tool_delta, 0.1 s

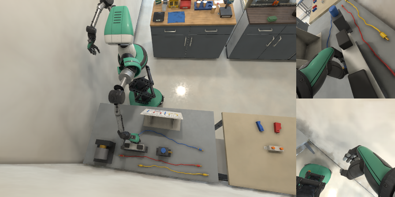R -595 942 946, 27 96 -8, -96 27 -7, 29, tips 15 25 124, 21 69 126, 4 69 125, -12 70 122, -28 72 109. L -262 1297 171, -14 98 -11, -99 -13 5, 10, tips 13 -33 124, 25 -57 126, 8 -59 125, -10 -43 56, -22 -42 51. Base. Camera 1355, -10 90 42, 99 11 0

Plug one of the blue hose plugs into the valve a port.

R499500500500500500499t500500500i500500500m500499500r500501500l500500500 L498500499500500500501t500500500i500498500m500499500r500500500l500500500 B500500500
